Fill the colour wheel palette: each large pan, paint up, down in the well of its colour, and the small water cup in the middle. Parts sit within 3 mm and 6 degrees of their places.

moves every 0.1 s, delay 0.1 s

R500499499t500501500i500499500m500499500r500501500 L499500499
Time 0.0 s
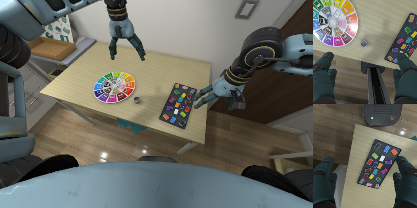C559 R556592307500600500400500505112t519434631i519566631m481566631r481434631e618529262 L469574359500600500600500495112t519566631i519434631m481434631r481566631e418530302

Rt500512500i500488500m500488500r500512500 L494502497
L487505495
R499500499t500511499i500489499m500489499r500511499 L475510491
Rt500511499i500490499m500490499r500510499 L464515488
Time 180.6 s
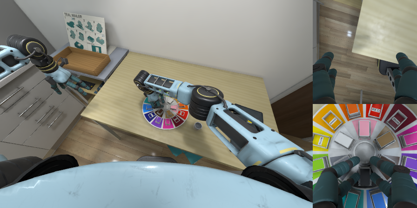C559 R506648340542590492481500402017t519483631i519517631m481517631r481483631e540577297 L395608337500600500600500495112t519566631i519434631m481434631r481566631e376551262

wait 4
R502499498
hold
Rm500492498
R502499498r500508498
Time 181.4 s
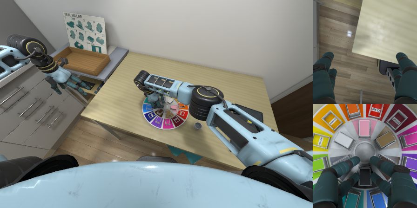C559 R506648340542591492481500402017t519483631i519517631m481517631r481483631e541577297 L395608337500600500600500495112t519566631i519434631m481434631r481566631e376551262

hold
hold
hold
Rt500494500i500506500m500499499r500502498
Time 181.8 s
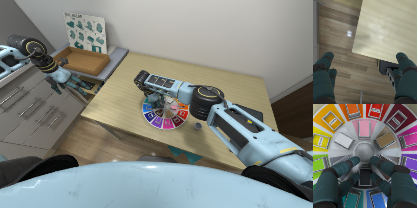C559 R506648340542591492481500402017t519483631i519517631m481517631r481483631e541577298 L395608337500600500600500495112t519566631i519434631m481434631r481566631e376551262

Rt500487500i500513500m500508499r500493499
Rt500488500m500510499r500490499
Rm500511500r500489500
hold
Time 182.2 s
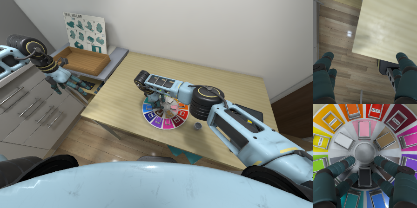C559 R507648340542591492481500402034t519475631i519525631m481521631r481480630e541577298 L395608337500600500600500495112t519566631i519434631m481434631r481566631e376551262

hold
hold
hold
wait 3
R501492499
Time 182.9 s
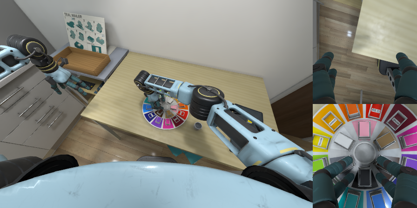C559 R506648340542591492481500402044t519470631i519530631m481530631r481470631e541577298 L395608337500600500600500495112t519566631i519434631m481434631r481566631e376551262

R503484498
R513476496500501500500
R527473494500502500500
R544476491e556488511
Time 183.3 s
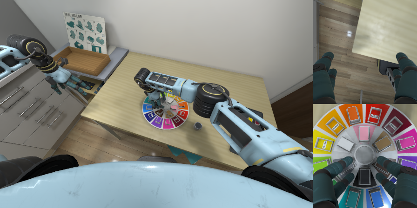C559 R507644340542591492481500402044t519470631i519530631m481530631r481470631e544576299 L395608337500600500600500495112t519566631i519434631m481434631r481566631e376551262

R557482488500503500500e565486508
R565489486499503500500e568481503
R567493485499504500500e565483497
R567495485e562485491
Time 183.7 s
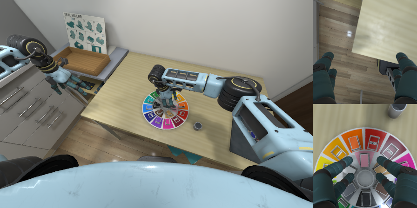C559 R526637336541591492478501402044t519470631i519530631m481530631r481470631e565572302 L395608337500600500600500495112t519566631i519434631m481434631r481566631e376551262

R567497485499504499500
R568498485499504499500
R568498486499504499500
R568498486499504500500
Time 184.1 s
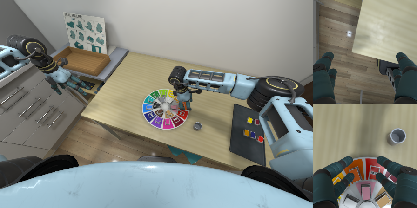C559 R549636332541591490474501403044t519470631i519530631m481530631r481470631e586567298 L394609337500600500600500495112t519566631i519434631m481434631r481566631e376551262

R568499486
R567499485499503500500
R567499485499503499500
R567499485500504499500
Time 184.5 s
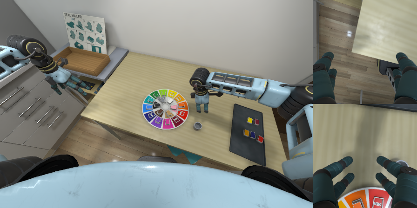C559 R571635327540591488471500404044t519470631i519530631m481530631r481470631e604565287 L394608337500600500600500495112t519566631i519434631m481434631r481566631e376551262

R567500486500504499500
R566500486500504500500
R566500486
R566500486500503500500
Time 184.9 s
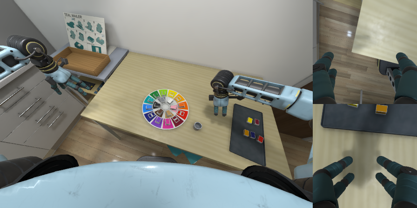C559 R594635323539591486466500406044t519470631i519530631m481530631r481470631e616562274 L394608337500600500600500495112t519566631i519434631m481434631r481566631e376551262

R566501486500503499500
R566501486500504499500
R566501486500503499500
R566501485500503499500
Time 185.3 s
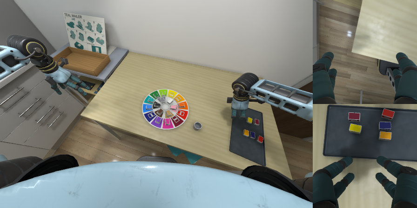C559 R616636318539591484463499407044t519470631i519530631m481530631r481470631e623560262 L394608337500600500600500495112t519566631i519434631m481434631r481566631e376551262

R565502485500503499500
R565504486500503499500
R564506486500503500500
R559509487500503500500
